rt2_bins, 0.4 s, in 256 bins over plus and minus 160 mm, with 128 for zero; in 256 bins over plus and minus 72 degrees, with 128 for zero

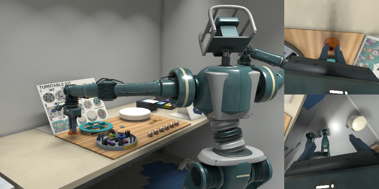R 307 -293 263, -1 0 -100, 0 -100 0, 110. L 330 692 58, 0 0 -100, 90 44 0, 21. Base. Camera -1096 687 531, 95 -25 -20, -25 -97 1

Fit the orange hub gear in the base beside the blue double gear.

0 128 128 128 128 128 128 0 89 62 166 128 128 135 255 128 128 128
